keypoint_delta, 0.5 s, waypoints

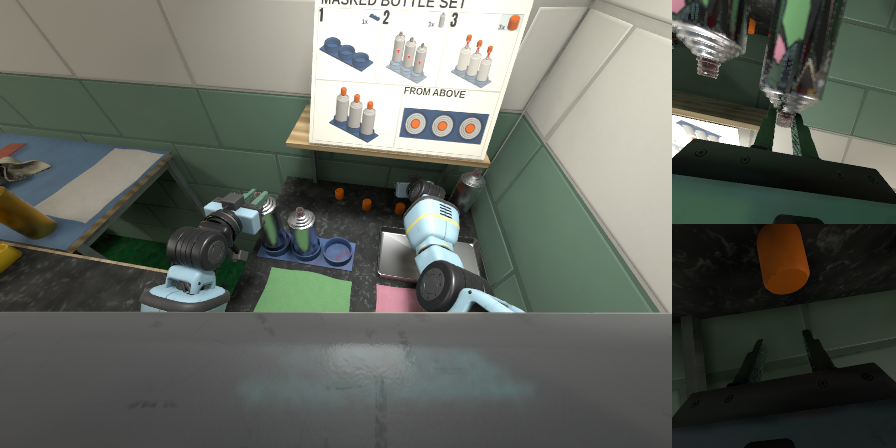R 250 566 638, -1 55 84, -100 1 -2, 50. L -194 405 416, 24 28 93, -97 0 25, 22. Base. Camera 637, 0 78 63, 100 0 0

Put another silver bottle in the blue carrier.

R500501500 L503507502520499495479499506 B499500500
